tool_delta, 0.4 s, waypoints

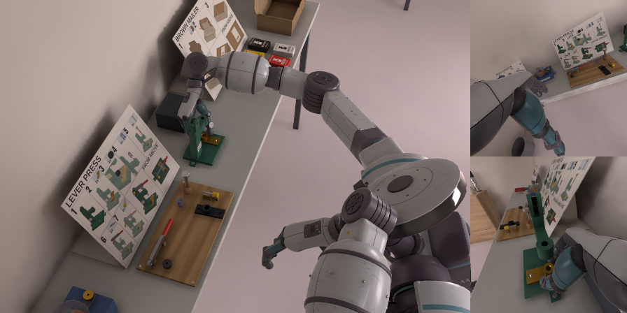R -127 1432 1329, 41 83 -38, -75 6 -66, 21, tips 21 29 154, 22 87 155, 9 54 91. L 142 1114 639, 0 100 0, 100 0 -6, 119, tips 21 14 152, 30 -130 154, 6 -130 154. Base. Camera 1460, -1 76 65, 100 1 0

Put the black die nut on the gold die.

R515517376500489498499t500500500i500501500m500500501 B500500500
